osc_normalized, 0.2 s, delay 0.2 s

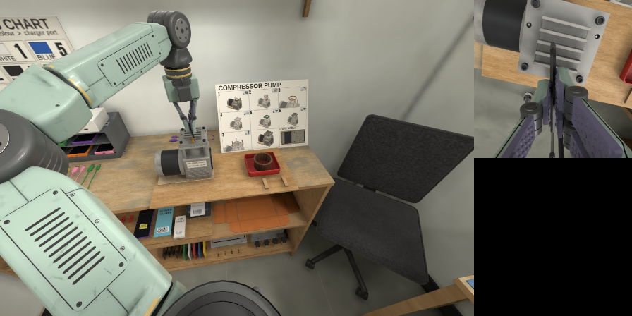R 741 34 247, 0 0 -100, 19 -98 0, 4. Base. Head -11 42. Camera 238 -16 552, 72 -15 -67, -20 -98 0

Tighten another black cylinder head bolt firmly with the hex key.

[0.122, -0.019, -0.006, 0.007, -0.009, 0.659, 1.00, 0.000, 0.000, 0.000, 0.000, 0.000]
